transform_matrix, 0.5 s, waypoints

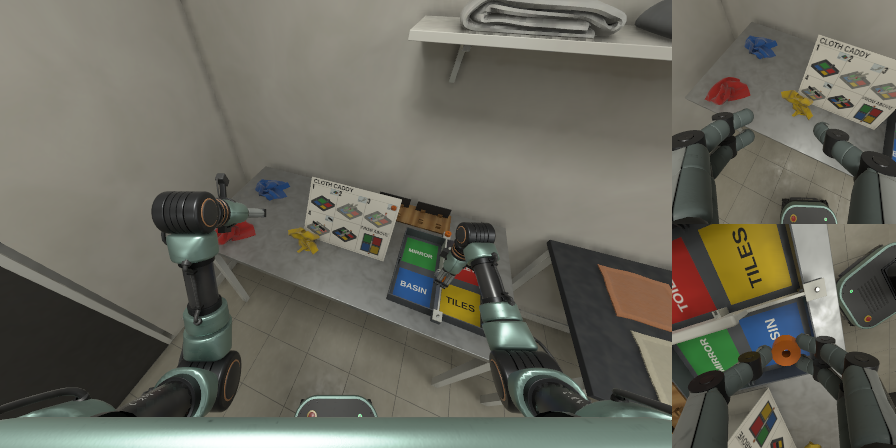R 497 -367 1003, 1 0 -100, -80 60 -1, 21, tips 0 -19 145, 12 20 147, -12 18 147. L 541 238 1273, 70 0 -72, 0 -100 0, 59, tips 0 39 146, 12 -38 147, -12 -38 147. Base. Head 0 49. Camera 125 0 1700, 66 0 -75, 0 -100 0
right matrix: -0.599 -0.801 0.009 0.497 -0.801 0.599 -0.001 -0.367 -0.005 -0.008 -1.000 1.003; gripper: 0.021; thumb: 0.000 -0.019 0.145; index: 0.012 0.020 0.147; middle: -0.012 0.018 0.147
left matrix: 0.719 -0.002 0.695 0.541 -0.002 -1.000 -0.001 0.238 0.695 -0.001 -0.719 1.273; gripper: 0.059; thumb: 0.000 0.039 0.146; index: 0.012 -0.038 0.147; middle: -0.012 -0.038 0.147
base: 0.000 0.000 0.000
head: 0.000 0.849

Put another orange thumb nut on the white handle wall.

right matrix: -0.599 -0.801 0.003 0.501 -0.801 0.599 -0.001 -0.367 -0.001 -0.003 -1.000 1.001; gripper: 0.006; thumb: 0.000 -0.015 0.144; index: 0.012 0.015 0.145; middle: -0.012 0.015 0.146
left matrix: 0.723 -0.001 0.691 0.546 -0.002 -1.000 0.000 0.238 0.691 -0.001 -0.723 1.271; gripper: 0.060; thumb: 0.000 0.038 0.146
base: 0.000 -0.001 0.000
